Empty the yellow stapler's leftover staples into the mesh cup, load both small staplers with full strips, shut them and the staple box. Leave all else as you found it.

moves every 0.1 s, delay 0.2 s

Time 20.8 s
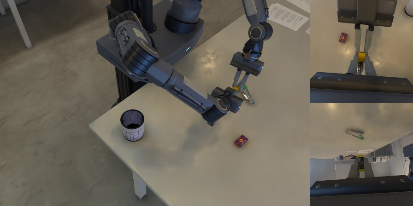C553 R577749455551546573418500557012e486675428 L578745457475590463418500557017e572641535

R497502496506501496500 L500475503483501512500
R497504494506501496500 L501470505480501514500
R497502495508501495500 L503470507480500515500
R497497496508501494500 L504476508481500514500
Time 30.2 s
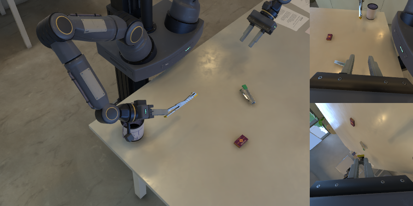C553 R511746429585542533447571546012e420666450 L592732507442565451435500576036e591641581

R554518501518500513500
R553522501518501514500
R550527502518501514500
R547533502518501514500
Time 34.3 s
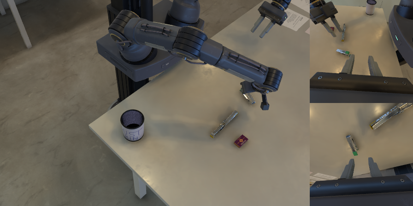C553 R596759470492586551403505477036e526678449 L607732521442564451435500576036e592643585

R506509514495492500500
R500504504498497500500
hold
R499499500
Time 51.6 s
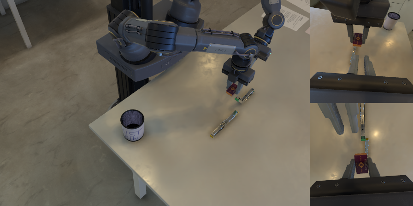C553 R575746459501600500576499435030e502663441 L584741474449561440423500564014e599649563

L500500500500500500497
R499500500
L499499501500500500497
hold
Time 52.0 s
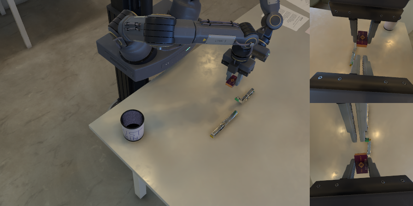C553 R574741462500600500577500436030e501660443 L584741473450562440423500564006e599649562

L498499500
L496500496
L492500491
L489499487
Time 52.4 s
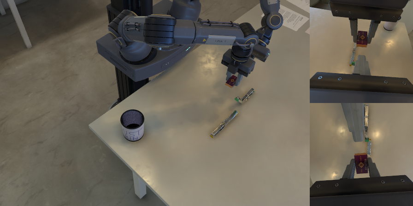C553 R574741461500600500577500436030e501660443 L583741473450562440423500564000e599649562

L488499486
L490499490
L493499494
L496499497
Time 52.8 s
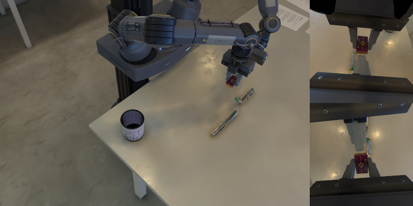C553 R574741461500600500577500436030e501660443 L580741468450562440423500564000e599650558

hold
L502499503
R500499502500501499500 L505499508499500501540
R499499501500508500500 L508499512497500502540
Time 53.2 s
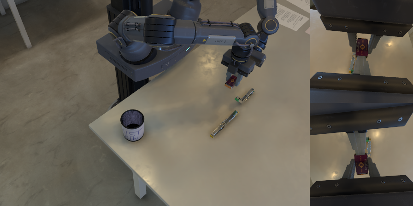C553 R574741461500600500577500436030e501660443 L578741466450562440423500564000e598650557

R499499500500519500500 L509499513494500504540
R499499500500534500500 L507499510491500508540
R499499501500546500500 L503498505488500511539
R500499501500553500500e502492509 L501498503486500511500
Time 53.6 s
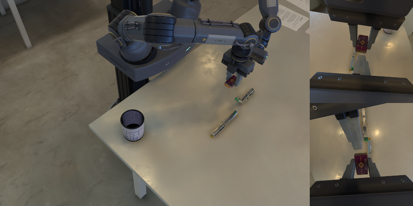C553 R574741461500600500567500426030e501659444 L581741470448557437423500564003e601652562

R500499501500555500500 L501497503486500511500
R499499500500557500500 L501497503486500512500
R498499500500556500500 L501497503486500512500
R499500500500556500500e502491510 L500497504487500511500
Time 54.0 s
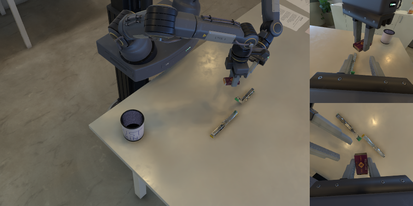C553 R574741462500600500496500400030e502655448 L583740472440535428423500564042e611663568

R499499500500556500500 L500498503488500510500
R499499501500556499500 L500499501492500507500
R499499501500557500500 L498499500496500504500
R498499500500557500500e504493512 L496498498498501502500
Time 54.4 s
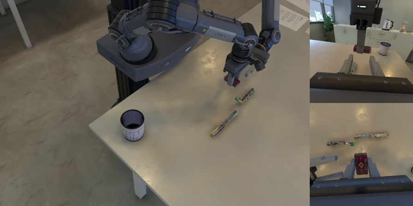C553 R574741461500600500422500438030e503650454 L584739473437509423423501564042e619677573

R499499500500555500500 L497499497
R499500500500552500500 L497500497
R499499500500546500500 L496500497
R498499501500530499500 L494499495
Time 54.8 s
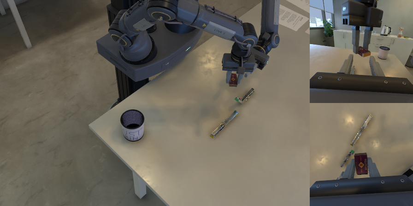C553 R574741462500600500402500518030e504646460 L583739472436503424423500564042e620681572

R499499501500516499500 L492499494
R499499500500507500500 L493500494
L495500496
L497499498
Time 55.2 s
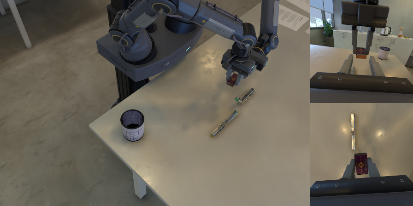C553 R574741462500600500422500563030e505644464 L581739470436503424424500564042e620681570

hold
L499499500
hold
hold
L498499499
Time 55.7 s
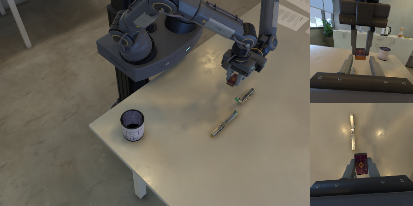C553 R574741462500600500423500564030e505644464 L580739469436504424423500564042e620682570

hold
L497499498
L497500498500499500493
hold
hold
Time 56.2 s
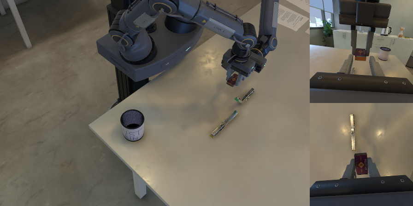C553 R574741462500600500423500564030e505644464 L579739468436504423423500564042e620682569

hold
hold
L499499500500501499493
hold
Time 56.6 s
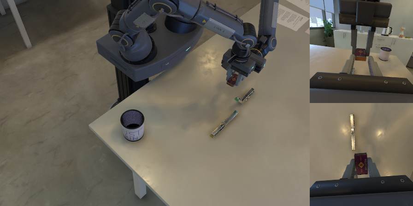C553 R574741462500600500423500564030e505644464 L579739468436504423423500564035e620682569

L498499501500500500493
hold
hold
hold
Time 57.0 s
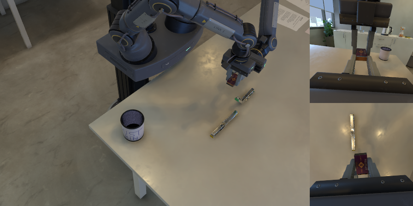C553 R574741462500600501423500563030e505644464 L580739468436504423423500564029e620682569

hold
L500499503
L503499507
L508499512
L510499515
R499500500499501500500 L510499514
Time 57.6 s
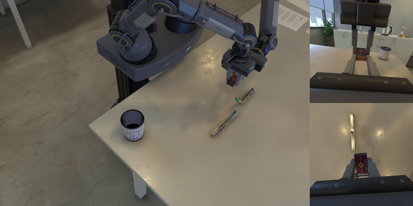C553 R574741462500600501423500563030e505644464 L581739470436504423423500564029e620681570

L508499512
L505499508
L502499504
hold
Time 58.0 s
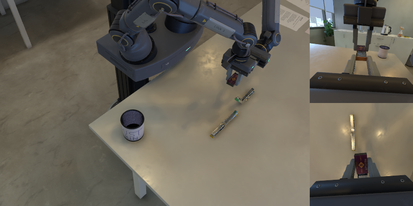C553 R574741462500600500423500564030e506644464 L586739475436504423423500564029e620680574

hold
hold
R499500500500500500495 L499499501500500500510
L499499501500500500507
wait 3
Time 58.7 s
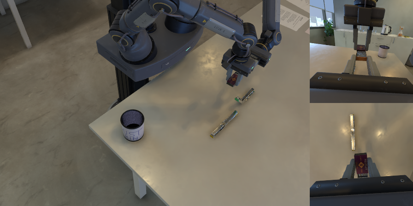C553 R574741462500600500423500564030e506644464 L586739476436504423423500564029e620679575

hold
L498500499
L496500497502500498500
L494501494504500496500
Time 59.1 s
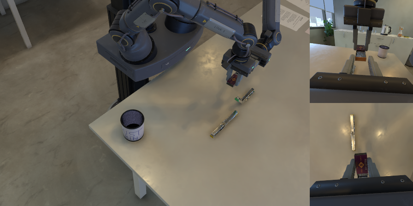C553 R574741462500600500423500564029e506644464 L586739476436504423423500564036e620679575

L492501492506500495500
L492502492506500495500
L493501494505500496500
R499499500 L495501496503500497500
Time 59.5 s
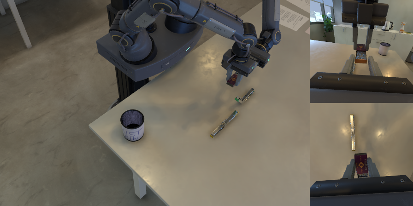C553 R574741462500600500423500564029e506644464 L584740473436513424423500564036e618676572

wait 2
L499499501500500500493
hold
L499499500
hold
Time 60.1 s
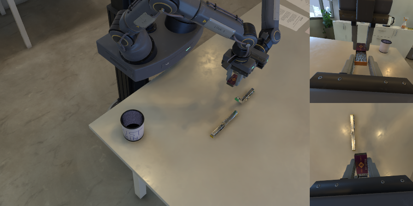C553 R574741462500600500423500564029e506644464 L582740472437518424423500564036e617673570

hold
L498499501500500500493
hold
R499499500500501499500
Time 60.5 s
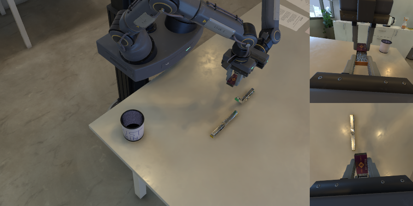C553 R574741462499600500423500564029e506644464 L583740472437518424423500564029e617673570

hold
hold
R500499499500501500510
hold
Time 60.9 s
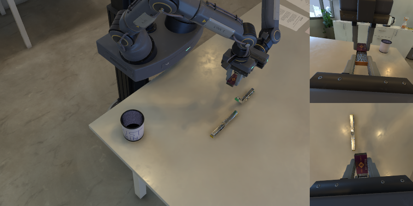C553 R574741462500600500423500564029e505644464 L582740472437518424423500564029e617673570

hold
hold
R498499501
R498494501
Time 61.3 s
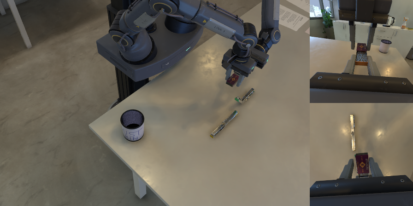C553 R574741461500600500423500564039e506644464 L582740472437518424423500564029e617673570

R499487501500498500460
R501482504500490501500e497500498
R503483506500480503500
R506488508499469505500
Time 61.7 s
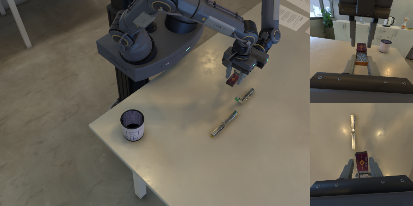C553 R574737462499600500421499562039e505643465 L582740472437518424423500564029e617673570

R508494512499459507500
R508498513499455508500
R508500512499454508500
R509501513499453508500e521514501
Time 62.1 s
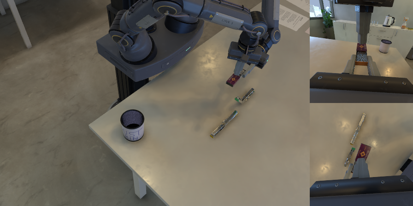C553 R577733466491600497402492516000e508645464 L582740472437518424423500564029e617673570

R509502512499454508500
R508504510500458507500
R507504509500464506500
R505504507499475504500
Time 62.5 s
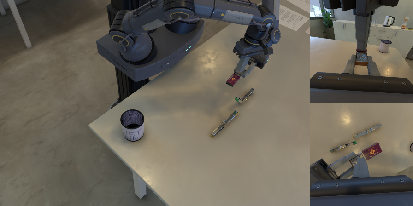C553 R582733471485598487416480449000e516650465 L582740472437518424423500564029e617673570

R502504503499488502500
R500502501500496501500
hold
hold
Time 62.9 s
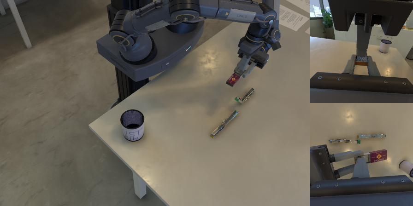C553 R584735473485597481438476426000e521653467 L582740472437518424423500564029e617673570

hold
R498499500
R497500501500499499500
R497501502
R498502501
R499503500
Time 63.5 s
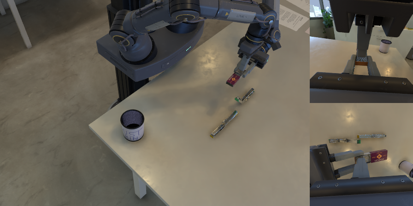C553 R584736474485597481438476425000e521653467 L582740472437518424423500564029e617673570

R499504500
R498504500
R498504500
R499504500
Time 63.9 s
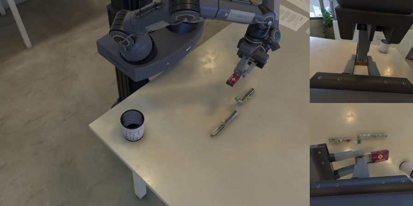C553 R584737474485597481438476425000e521653467 L582740472437518424423500564029e617673570

R499498500
R498497500
hold
hold
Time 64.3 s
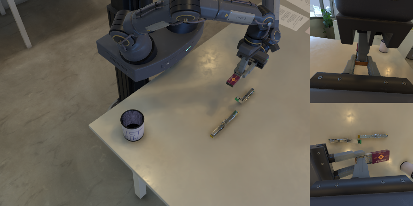C553 R584738474485597481438476425000e521653467 L583741472437518424423500564029e617673570

hold
hold
R499501500
hold
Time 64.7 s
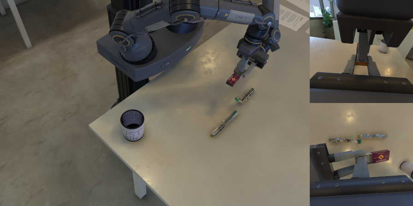C553 R584738474485597481438476425000e521653467 L582740472437518424423500564029e617673570

R499501500
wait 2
R499501500501500500500
R499501499502500498500 L499499500502500498500
R499502499505500495500 L499500501505500495500
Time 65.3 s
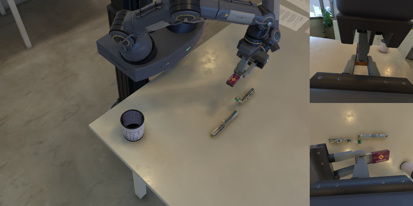C553 R584738474485597481438476425000e521653467 L583741472437518424423500564029e617673570

R498502499509500492500 L499500501509500492500
R498502500512500490500 L499500501512500490500
R498503500513500489500 L500501502513500489500
R499503501514500488500 L500501502513500489500
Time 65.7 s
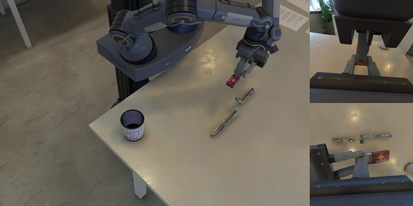C553 R584738474491599489437486424000e517652463 L583741472439528426423500564029e614668569

R499503500513500488500 L501500502513500489500
R499502500510500491500 L500499502510500491500
R499501501507500494500 L500499501506500494500
R500502501507500495500 L501499501503500497500
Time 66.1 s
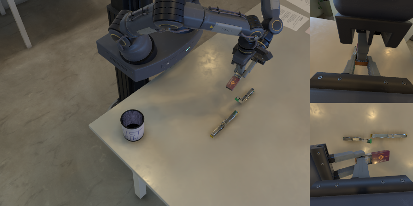C553 R584739474509599509437513423000e507652454 L583742473445552435423500564029e604655564

R500502501507500494500
R500503502509500492500
R499502502511500491500
R499501501509500492500
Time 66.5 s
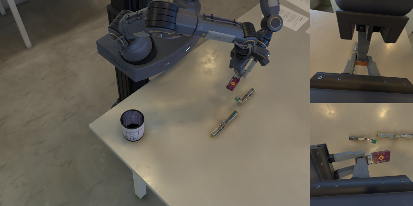C553 R584739474517596520439526425000e502653449 L583743473448559438423500564029e601651563

R499501501507500494500
L499498501
hold
hold
